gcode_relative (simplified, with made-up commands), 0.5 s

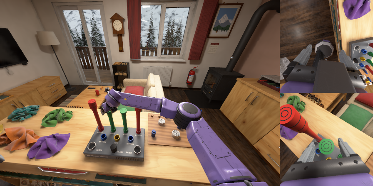R 644 60 275, 53 29 -80, 47 -88 0, 76. L 381 464 330, 0 0 -100, 72 -69 0, 94. Base. Camera 137 -23 712, 81 -22 -54, -26 -97 0

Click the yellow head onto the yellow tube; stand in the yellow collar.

T1 G91 G1 X-51.8 Y-34.6 Z32.7
